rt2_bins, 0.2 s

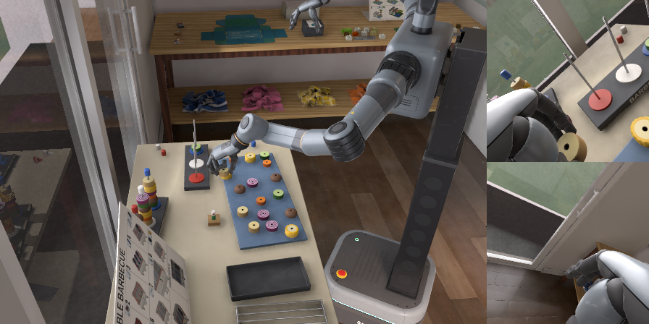R 543 -270 393, 0 0 -100, 100 0 0, 96, tips 17 -13 122, 29 106 123, 6 107 125, -18 107 121. L 552 432 117, 0 -1 -100, -90 -43 1, 31, tips 17 -23 124, 26 -70 125, 6 -71 124, -13 -41 58. Base. Camera -119 1554 1121, 38 -71 -60, -89 -46 -1

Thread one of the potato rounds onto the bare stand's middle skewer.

0 128 128 128 128 128 128 0 128 128 128 128 128 128 128 128 128 128 128 128 154 114 149 129 127 130 211 128 128 128 128 128 128 128 128 128 128 128 128 128 128 128
